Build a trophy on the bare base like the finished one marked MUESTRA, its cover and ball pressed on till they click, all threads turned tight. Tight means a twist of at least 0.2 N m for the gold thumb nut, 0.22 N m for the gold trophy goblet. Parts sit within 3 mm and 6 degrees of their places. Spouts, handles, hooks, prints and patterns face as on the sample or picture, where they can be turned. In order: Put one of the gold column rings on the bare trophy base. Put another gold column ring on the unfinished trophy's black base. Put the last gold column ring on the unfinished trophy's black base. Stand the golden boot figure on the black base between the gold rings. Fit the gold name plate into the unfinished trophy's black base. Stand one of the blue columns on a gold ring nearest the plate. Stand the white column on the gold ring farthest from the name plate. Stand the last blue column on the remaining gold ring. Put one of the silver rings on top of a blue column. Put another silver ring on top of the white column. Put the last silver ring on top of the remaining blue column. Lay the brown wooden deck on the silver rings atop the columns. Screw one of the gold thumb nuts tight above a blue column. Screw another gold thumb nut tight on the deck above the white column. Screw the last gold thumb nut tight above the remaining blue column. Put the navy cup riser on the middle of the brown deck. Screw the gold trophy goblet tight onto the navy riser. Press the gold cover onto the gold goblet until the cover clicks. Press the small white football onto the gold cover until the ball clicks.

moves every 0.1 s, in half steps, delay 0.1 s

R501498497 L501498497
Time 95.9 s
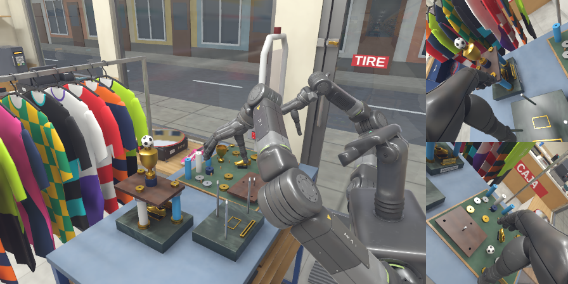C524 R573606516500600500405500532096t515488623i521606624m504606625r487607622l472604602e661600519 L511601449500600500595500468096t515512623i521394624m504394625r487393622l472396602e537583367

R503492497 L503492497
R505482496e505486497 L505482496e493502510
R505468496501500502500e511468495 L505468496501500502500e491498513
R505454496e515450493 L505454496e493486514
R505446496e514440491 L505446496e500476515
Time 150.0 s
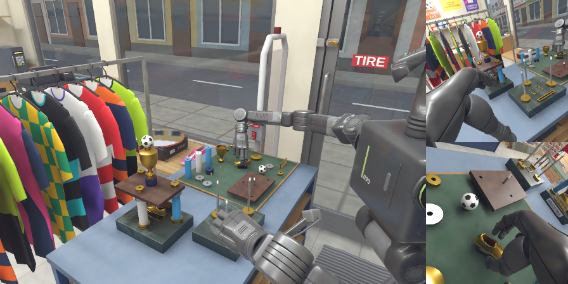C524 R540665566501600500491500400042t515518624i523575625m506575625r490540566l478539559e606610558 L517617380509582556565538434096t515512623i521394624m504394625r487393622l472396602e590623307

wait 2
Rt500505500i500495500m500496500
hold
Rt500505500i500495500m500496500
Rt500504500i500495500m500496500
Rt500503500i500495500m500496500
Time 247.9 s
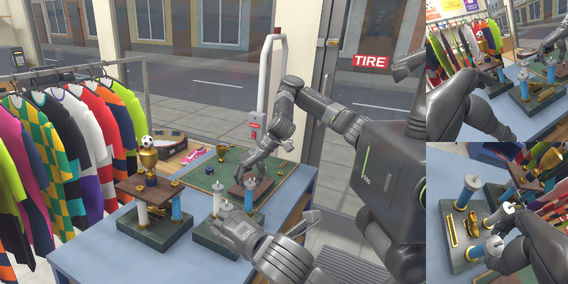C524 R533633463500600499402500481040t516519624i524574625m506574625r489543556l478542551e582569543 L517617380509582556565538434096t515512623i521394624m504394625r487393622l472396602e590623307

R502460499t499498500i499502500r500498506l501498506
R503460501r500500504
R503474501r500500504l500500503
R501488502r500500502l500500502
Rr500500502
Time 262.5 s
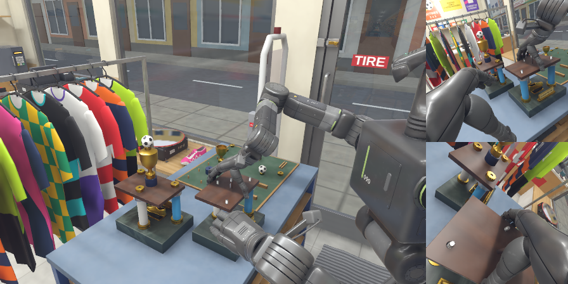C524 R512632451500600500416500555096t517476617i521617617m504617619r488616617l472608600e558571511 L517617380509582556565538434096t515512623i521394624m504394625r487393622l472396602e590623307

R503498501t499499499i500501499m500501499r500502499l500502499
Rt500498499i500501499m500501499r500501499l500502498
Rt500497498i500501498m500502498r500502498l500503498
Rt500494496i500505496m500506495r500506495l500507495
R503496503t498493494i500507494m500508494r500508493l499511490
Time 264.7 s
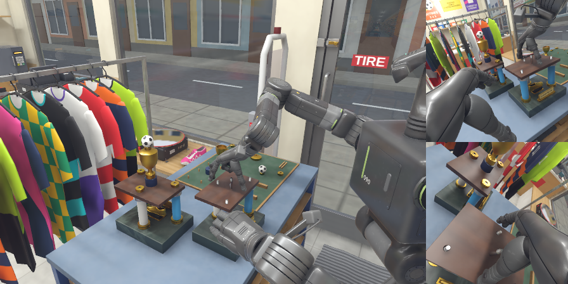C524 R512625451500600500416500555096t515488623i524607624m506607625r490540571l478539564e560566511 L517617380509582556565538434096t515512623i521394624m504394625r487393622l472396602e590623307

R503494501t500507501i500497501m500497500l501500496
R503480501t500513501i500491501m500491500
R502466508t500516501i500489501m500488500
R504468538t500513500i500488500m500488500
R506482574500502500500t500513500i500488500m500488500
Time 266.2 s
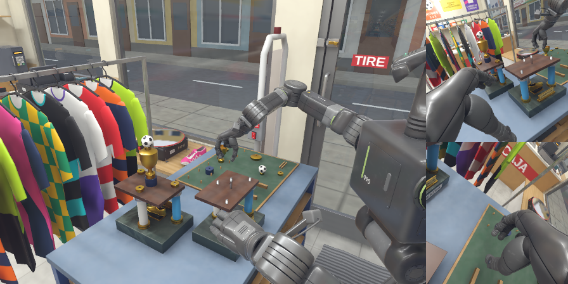C524 R515628508500600500419500559032t516524624i524570625m506571625r490540565l478539559e591577551 L517617380509582556565538434096t515512623i521394624m504394625r487393622l472396602e590623307

R508520617r500500501e569532541
R508520617500502500500
R509518615500504500500l501501500
R508518617
R507520616503504501500
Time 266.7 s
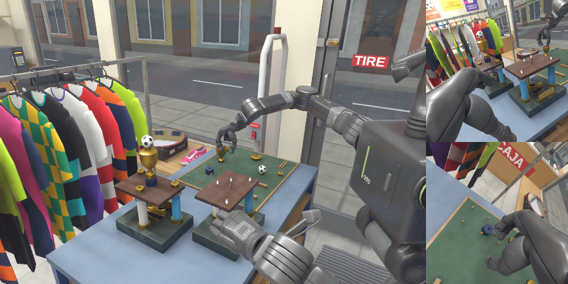C524 R517634537501600499420501560038t515521624i524573625m506573625r490540566l479539560e607585559 L517617380509582556565538434096t515512623i521394624m504394625r487393622l472396602e590623307

R507520616
R507520616
R506518614500502500500
R506518614500504500500
R507520616
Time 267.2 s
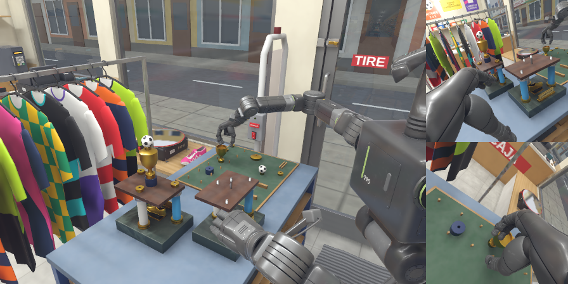C524 R518639565501600500422501562038t515520624i524573625m506573625r490540566l479539560e615590562 L517617380509582556565538434096t515512623i521394624m504394625r487393622l472396602e590623307

R507520616501504502500
R509520615
R507518616501504502500e494498496
R507518616e482494495
R506518614e470494492
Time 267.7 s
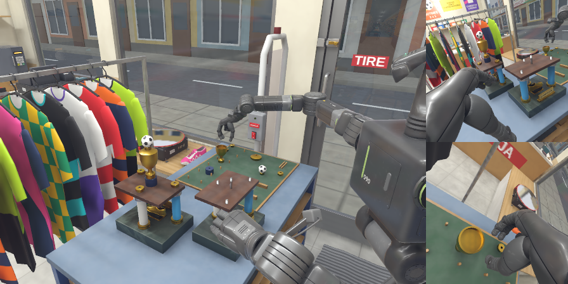C524 R519644594500600499423501564038t515520624i524573625m506573625r490540566l479539560e615590562 L518617380509582556565538434096t515512623i521394624m504394625r487393622l472396602e590623307

R506526609501502502500e460496490
R505542586
R504558560503502501500
R504560527502502499500
R502546510
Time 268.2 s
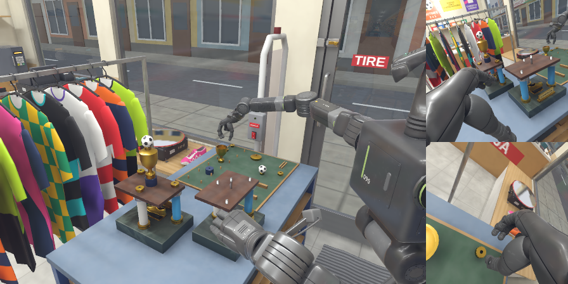C524 R520656613500600500424501565038t515520624i524573625m506573625r490540566l479539560e606592560 L517617380509582556565538434096t515512623i521394624m504394625r487393622l472396602e590623307

R501522497
hold
R503498497
hold
hold
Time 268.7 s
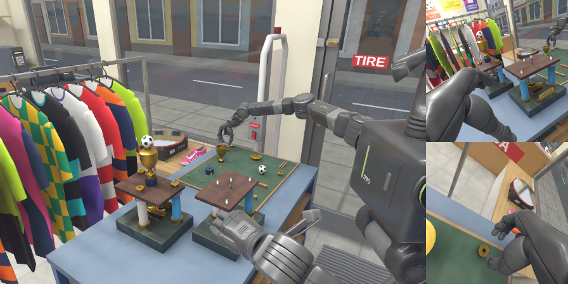C524 R520659613500600500424500566038t515520624i524573625m506573625r490540566l479539560e605593559 L517617380509582556565538434096t515512623i521394624m504394625r487393622l472396602e590623307

hold
hold
R499496494
hold
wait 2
R504508498
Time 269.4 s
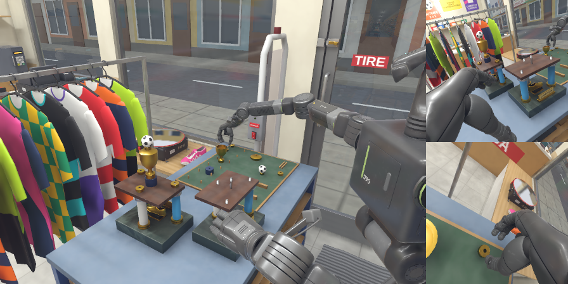C524 R520659613500600500424500566038t515520624i524573625m506573625r490540566l479539560e605593559 L517617380509582556565538434096t515512623i521394624m504394625r487393622l472396602e590623307

R504522500
R506538499
R504544498
R504540498
R502530499
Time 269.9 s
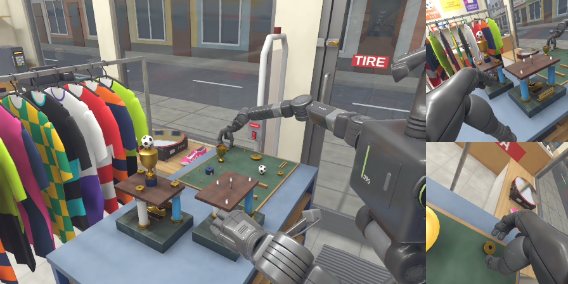C524 R521668613500600500424500565038t515520624i524573625m506573625r490540566l479539560e603595559 L517617380509582556565538434096t515512623i521394624m504394625r487393622l472396602e590623307

R504516498
hold
hold
hold
R501496497t500502500i500498500m500497500
Rt500504500i500495500m500495500
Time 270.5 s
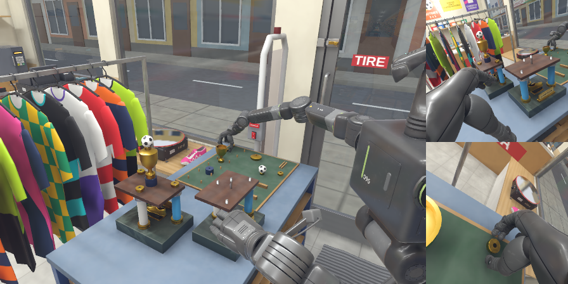C524 R521670613500600500424500566037t515521624i524573625m506572625r490540566l479539560e603596558 L517617380509582556565538434096t515512623i521394624m504394625r487393622l472396602e590623307

Rt500504500
Rt500504500i500495500m500495500
Rt500503500i500495500m501495500
Rt500503500i500495500m501495500
Rt500503500i500495500m500495500
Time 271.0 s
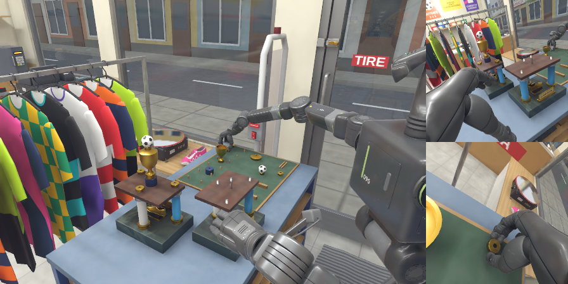C524 R521670613500600500424500566023t515526624i524565625m507564625r490540566l479539560e602596558 L517617380509582556565538434096t515512623i521394624m504394625r487393622l472396602e590623307

Rt500504500i500495500m500495500
Rt500503499i500498499m500498499
Rt501511497i499496498m500496497r500501498l500500498
Rt501519494i499493497m499493496r500500497
R502494499t501520494i498491497m499492496r500500497l501500497
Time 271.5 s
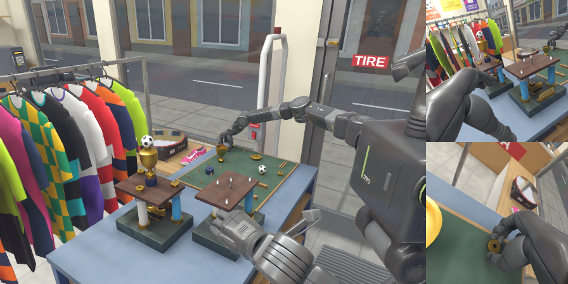C524 R521671613500600500424500566019t516528624i524563625m506562625r490540564l479539558e602596558 L517617380509582556565538434096t515512623i521394624m504394625r487393622l472396602e590623307

R502478499m499491497r500500497
R501456497i498490497r500500497l501500498
R501426493r500500497l500500498
R501408482500498500500r500500497l500500498
R501406453500492500500
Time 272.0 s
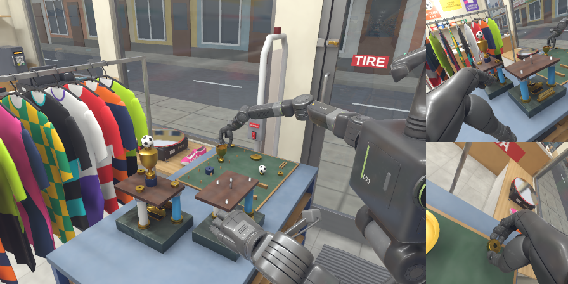C524 R521659612500600500424500565018t515529624i523562625m505561625r490540560l479540555e607593560 L517617380509582556565538434096t515512623i521394624m504394625r487393622l472396602e590623307

R499420421500486500500r500501497l500501498
R496440396500482500500
R495454385500480500500
R494464382500480500500r500501499l500501498
R496466381500480500500
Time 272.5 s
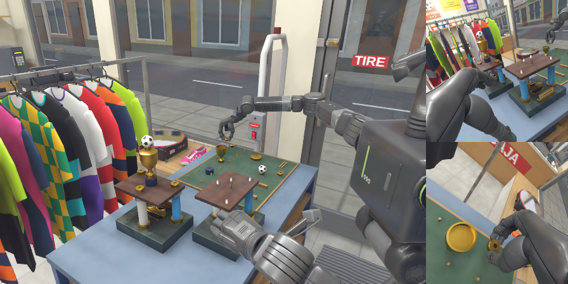C524 R520645589500600501416500554018t515529624i523562625m505561625r490541557l478541552e618592562 L517617380509582556565538434096t515512623i521394624m504394625r487393622l472396602e590623307

R493466380498480501500
R496466381497480499500r499501499
R493466380497480499500
R495464379499478498500e489488496
R494466382500480500500e483482497 Le501496497
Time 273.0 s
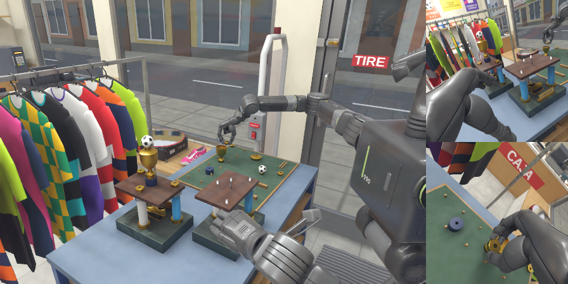C524 R518637560500600500408500539018t515529624i523562625m505561625r490542556l478541551e619591563 L517617380509582556565538434096t515512623i521394624m504394625r487393622l472396602e590623307

R494464382500480500500
R495466379500480500500
R496464381499480498500
R496466381499480498500
R494464382500480500500
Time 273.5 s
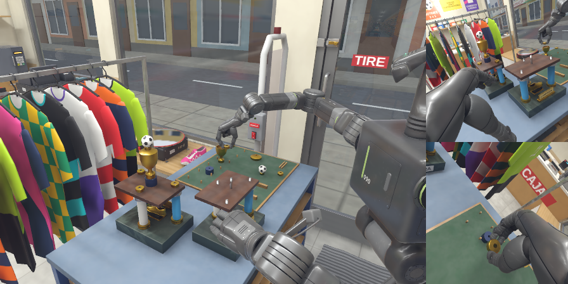C524 R516629531500600501403500523018t515529624i523562625m505561625r490542556l478541551e611586561 L517617380509582556565538434096t515512623i521394624m504394625r487393622l472396602e590622307

R493466380498480501500
R494466382498480501500e448464478
R496466381499478498500
R496464383500478500500
R496464381500480500500
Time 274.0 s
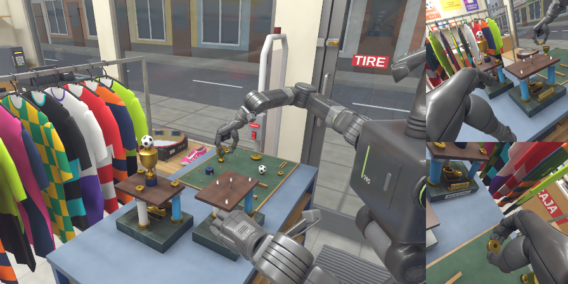C524 R515621503500600501400500506018t515529624i523562625m505561625r490542556l478541551e597578555 L517617380509582556565538434096t515512623i521394624m504394625r487393622l472396602e590622307

R494464382498480501500e439460458
R494466382500480500500e438456452
R495464384500480500500
R496466383500480500500
R496464383498480501500
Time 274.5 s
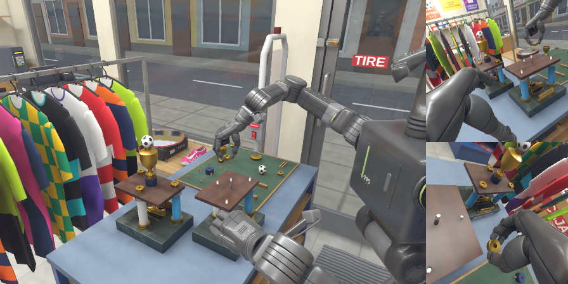C524 R513613474500600501401500489018t515529624i523562625m505561625r490542556l478541551e582568542 L517617380509582556565538434096t515512623i521394624m504394625r487393622l472396602e590622307

R496466383498480501500e444466431
R496464383498480501500e448464425
R495464384498480501500e450466420
R495468385500480500500e451476419
R495486390500480500500e454484420
